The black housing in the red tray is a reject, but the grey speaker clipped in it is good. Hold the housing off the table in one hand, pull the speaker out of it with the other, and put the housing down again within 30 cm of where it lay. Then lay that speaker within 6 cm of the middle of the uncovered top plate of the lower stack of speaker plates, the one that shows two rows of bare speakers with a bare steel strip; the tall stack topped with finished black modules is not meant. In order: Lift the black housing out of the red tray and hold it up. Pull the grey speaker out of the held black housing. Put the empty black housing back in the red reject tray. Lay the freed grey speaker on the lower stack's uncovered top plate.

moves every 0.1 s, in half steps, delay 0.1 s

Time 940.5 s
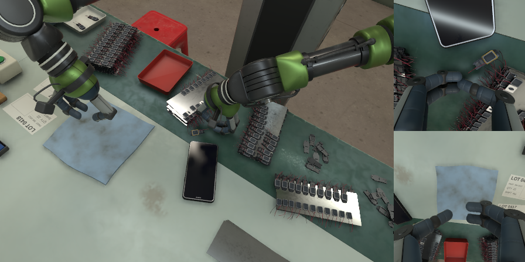C557 R453625337500600500407500536021t500480630i512519630m488518631e493565408 L527656355500600500409500542000t500505629i512495630m488495630e619562361

L517498512500488500500
L515498513500488500500
L515500513500488500500
L515500513499488503500
L514500511499490503500
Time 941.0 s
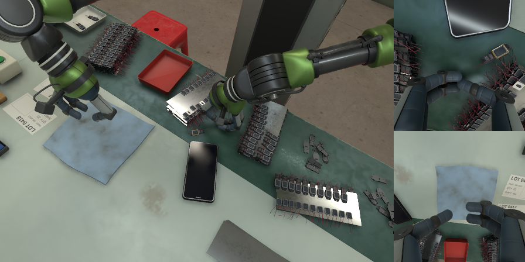C557 R453625337500600500407500536021t500480630i512519630m488518631e493565408 L530656358500600500406500535000t500505629i512495630m488495630e623561359

hold
L506500504500496500500
hold
hold
L501498502
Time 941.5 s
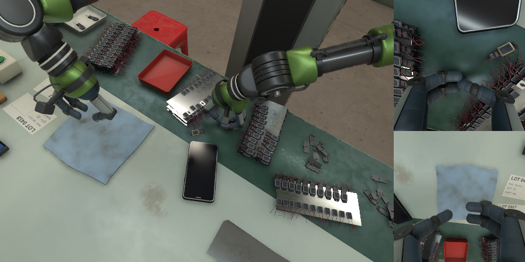C557 R453625337500600500407500536021t500480630i512519630m488518631e493565408 L531656358500600500405500531000t500505629i512495630m488495630e624561359

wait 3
Lt500505501i500495501m500495501
Lt500516501i500486501m500486501
Lt500519500i500482500m500482500
Lt500518500i500482500m500482500
Li500488500
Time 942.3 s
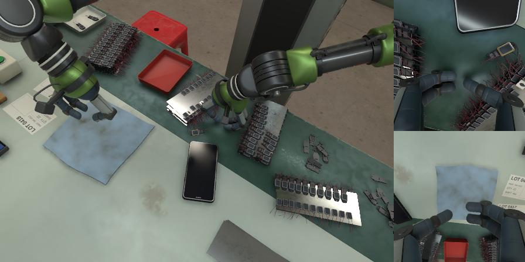C557 R453625337500600500407500536021t500480630i512519630m488518631e493565408 L531656358500600500405500531023t500521629i512481630m488481631e624561359

hold
hold
L501498502
L501486502
L501472502
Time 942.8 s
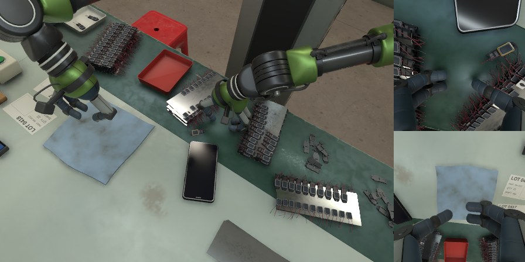C557 R453625337500600500407500536021t500480630i512519630m488518631e493565408 L531656358500600500405500531040t500529630i512472631m488472631e624561359

L497456499499500498500
L490448494498502496500
L476456483496504491500
L463470473493506486500
L451484466493508481500
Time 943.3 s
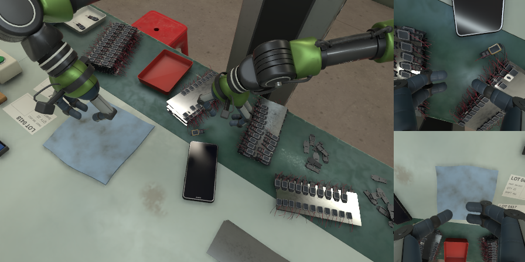C557 R453625337500600500407500536021t500480630i512519630m488518631e493565408 L529648357502600499405503533040t500529630i512472631m488472631e623561359

L444492462492508477500
L444494460492508477500
L444494460490508478500
L446496461491510480500
L450500464491508482500
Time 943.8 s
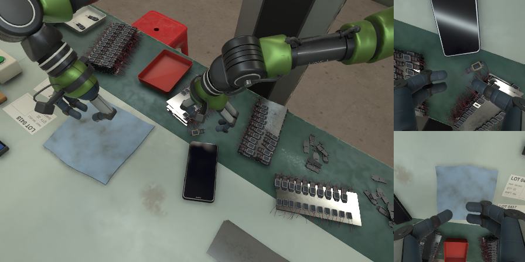C557 R452625337500600500407500536021t500480630i512519630m488518631e493565408 L519647349516598493409518537040t500529630i512472631m488472631e606565358

L463510473493506486500
L477518484
L490524494498502496500
L499524498
L503518501
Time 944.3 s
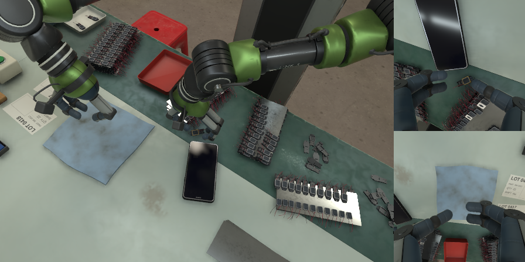C557 R452625337500600500407500536021t500480630i512519630m488518631e493565408 L513650345524596489412526539040t500529630i512472631m488472631e597566357

L503510501
hold
hold
hold
L500504500
L498510501
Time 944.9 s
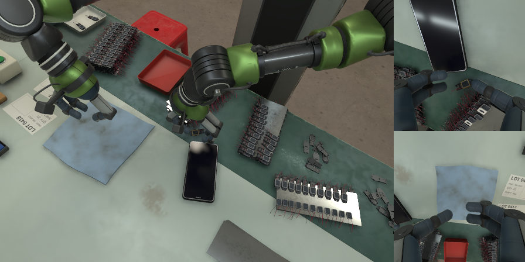C557 R452625337500600500407500536021t500480630i512519630m488518631e493565408 L513651345524597489412526540040t500529630i512472631m488472631e596566357

L500514500
L502512499
L508508498
L513506498
L514504498
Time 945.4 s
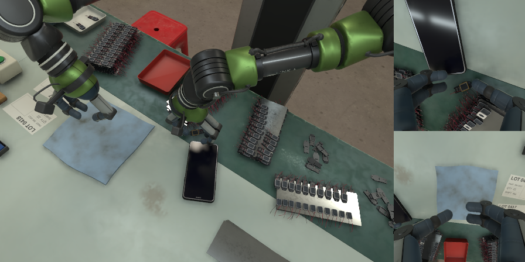C557 R452625337500600500407500536021t500480630i512519630m488518631e493565408 L513654344524597489412526540040t500529630i512472631m488472631e596566357

L514502498
L514500498
L514500498
L514500498
L514500498
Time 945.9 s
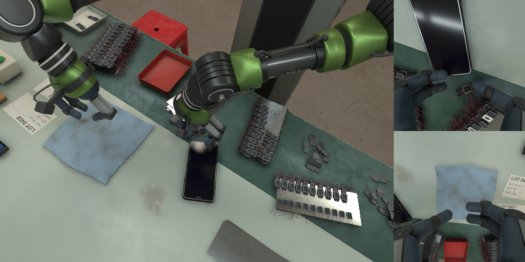C557 R452625337500600500407500536021t500480630i512519630m488518631e493565408 L516654344524597489412526540040t500529630i512472631m488472631e598566357

L511500499
hold
hold
hold
L503488501t500504500i500496500m500496500
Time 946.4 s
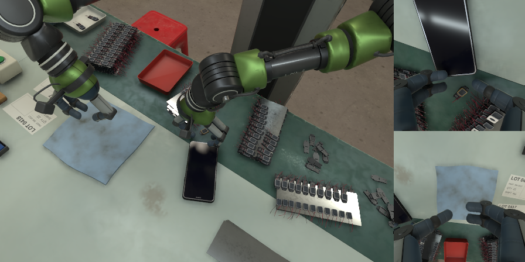C557 R453625337500600500407500536021t500480630i512519630m488518631e493565408 L517654343524597489412526540040t500529630i512472631m488472631e599566357

L503476501t500512511i500487511m500487511
L503470501t500520516i500484515m500484515
L503472501t500515513
L503482501i500492506m500492506
Lt500507502
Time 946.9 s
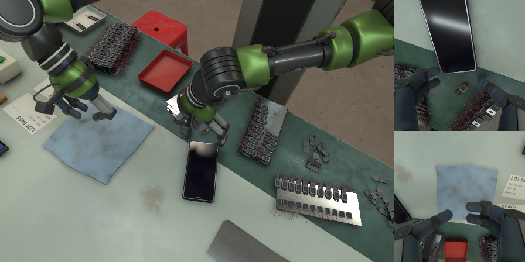C557 R453625337500600500407500536021t500480630i512519630m488518631e493565408 L517650343523597489412526540074t500546645i512455645m488455645e601566358

L500496500t500504501
Lt500501500
hold
Lt500499500
Lt500499500
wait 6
L511492504499500498500
L520484504
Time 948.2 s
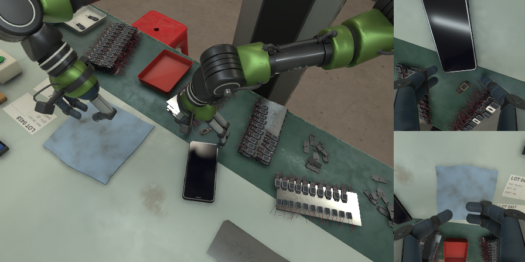C557 R452625337500600500407500536021t500480630i512519630m488518631e493565408 L517649343524597489412526540081t500550646i512452647m488452647e601566358

L529478506498500496500
L534476506497500495500
L529486506
L520502506
L511514504
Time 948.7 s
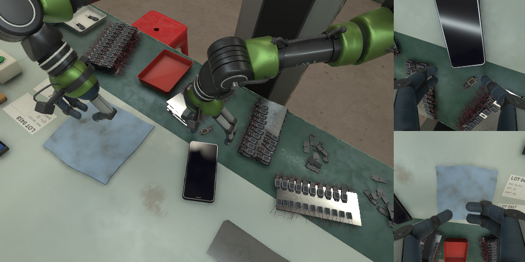C557 R453625337500600500407500536021t500480630i512519630m488518631e493565408 L522646344526596488413529539081t500550646i512452647m488452647e606565358

L507520501
L510514502
L515508504
L521502508
L524500509
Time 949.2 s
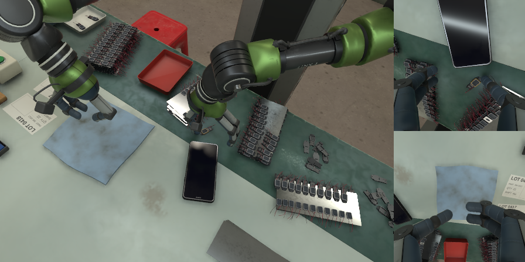C557 R452625337500600500407500536021t500480630i512519630m488518631e493565408 L524649345527596488413529539081t500550646i512452647m488452647e607565359

L526500508
L526500508
L523500507
L523500507
hold
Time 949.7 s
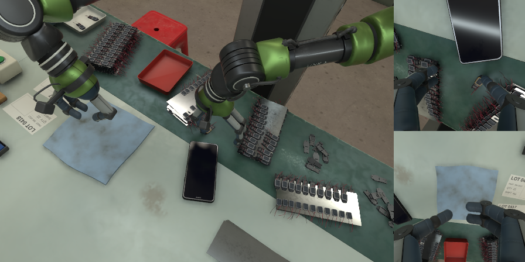C557 R453625337500600500407500536021t500480630i512519630m488518631e493565408 L529649346526596488413529539081t500550646i512452647m488452647e611564359

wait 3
Lt500499500
hold
L503500501
hold
hold
L501490502
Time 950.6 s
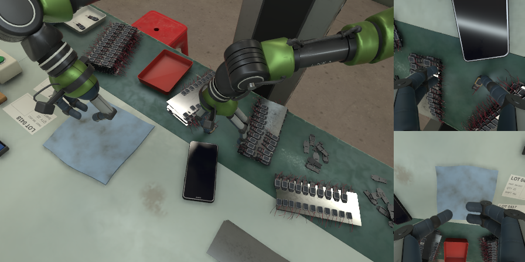C557 R453625337500600500407500536021t500480630i512519630m488518631e493565408 L530649346526596488413529539080t500549646i512452647m488452647e612564359

L501476502
L498462501
L498454501
L497462499
hold
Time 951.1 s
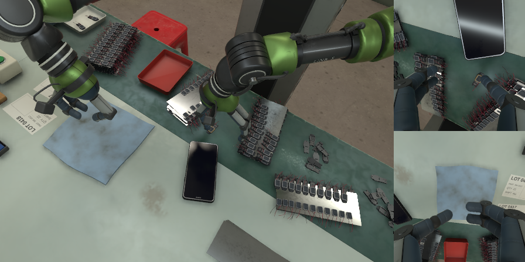C557 R453625337500600500407500536021t500480630i512519630m488518631e493565408 L530643346526596488413529539080t500549646i512452647m488452647e613564360

L500490500
hold
hold
Lt500496500i500504500m500504500
Lt500489490i500512490m500511490
Lt500488488i500512488m500512488
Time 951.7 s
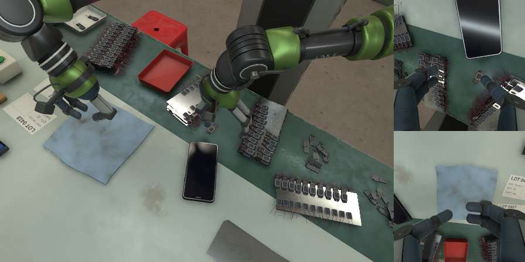C557 R453625337500600500407500536021t500480630i512519630m488518631e493565408 L530641346526596488413529539075t500546645i512454646m488454646e613564360

Lt500488486i500512486m500512486
Lt500489492i500510492m500510492
Lt500489496i500510496m500510496
Lt500491498i500509498m500509498
Lt500494499i500508499m500508499
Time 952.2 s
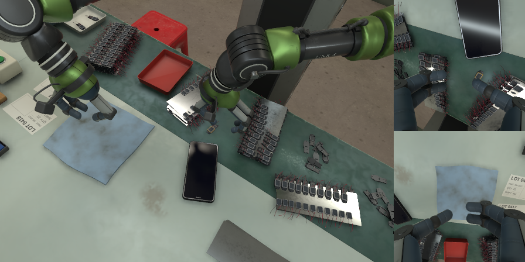C557 R453625337500600500407500536021t500480630i512519630m488518631e493565408 L530641346526596488413529539036t500527630i512474631m488474631e613564360

Lt500494500i500505500
Lt500495500i500505500m500505500
Lt500497499i500501500m500502500
Lt500492495i500506497m500507497
Lt500497498i500502499m500502499
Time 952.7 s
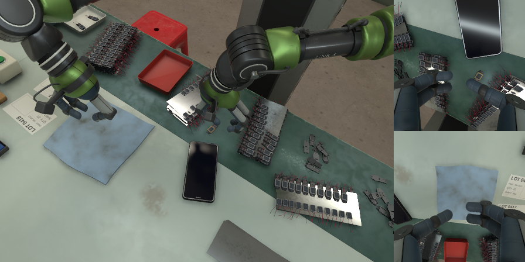C557 R453625337500600500407500536021t500480630i512519630m488518631e493565408 L530641346526596488413529539021t500519629i512481630m488481630e613564360

Lt500493497i500505498m500505498
Lt500501502i500500501m500500501
Lt500503503i500499502m500498502
hold
hold
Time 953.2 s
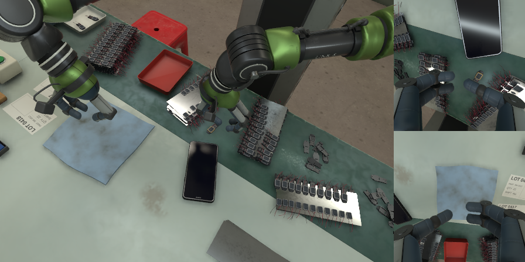C557 R453625337500600500407500536021t500480630i512519630m488518631e493565408 L530641346526596488413529539017t500517629i512484631m488483631e613564360

L501500502
L499500503501502502500
L498502505502504504500
L496502506503506505500
L496504506504506505500
L496504506505506506500
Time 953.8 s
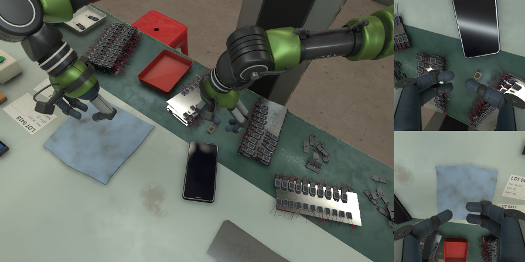C557 R453625337500600500407500536021t500480630i512519630m488518631e493565408 L529642347524596488413527542018t500518630i512483631m488483631e614564360

L496504506505506506500
L497504508503508507500
L496504506503508507500
L496504506503508507500
L496504506505508506500
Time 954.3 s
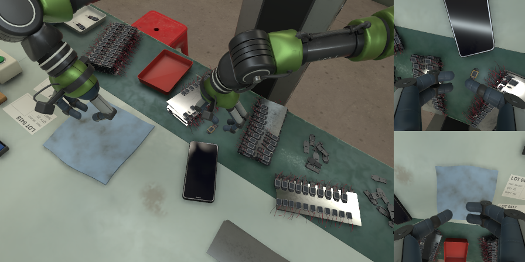C557 R453625337500600500407500536021t500480630i512519630m488518631e493565408 L528643348519598490414522547018t500518630i512483631m488483631e615564360

L496504506505508506500
L496504506505508506500
L496504506503506507500
L497504508503506507500
L497504508503506507500
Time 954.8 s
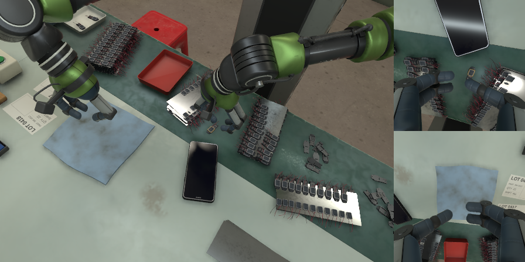C557 R453625337500600500407500536021t500480630i512519630m488518631e493565408 L527644349515599492416516552018t500518630i512483631m488483631e615563361

L497504508505508506500
L496504506503508507500
L496504506505508506500
L496504506503508507500
L496504506505508506500
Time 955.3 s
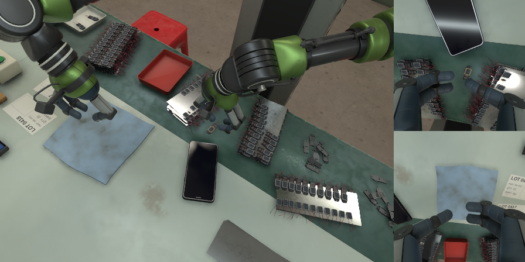C557 R453625337500600500407500536021t500480630i512519630m488518631e493565408 L526645350510599495418511556018t500518630i512483631m488483631e616563361

L496504506503508507500
L496504506505506506500
L496504506503506507500
L494504507503506507500
L496504506503508507500
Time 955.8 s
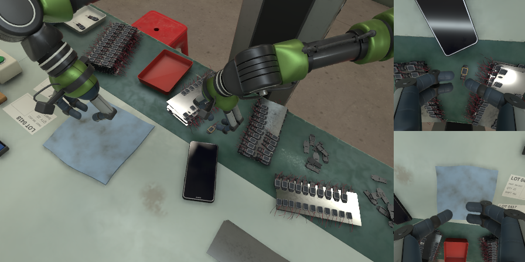C557 R453625337500600500407500536021t500480630i512519630m488518631e493565408 L525646351505600497421506560018t500518630i512483631m488483631e616563362

L496504506505508506500
L496506506505508506500
L496506506504506505500
L496510506503506505500
L499514503
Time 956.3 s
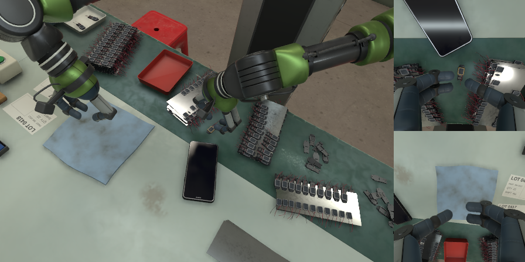C557 R453625337500600500407500536021t500480630i512519630m488518631e493565408 L524647352501600500423501564018t500518630i512483631m488483631e615563362

L501516502
L501518502
L501518502
L501516502
L501512502
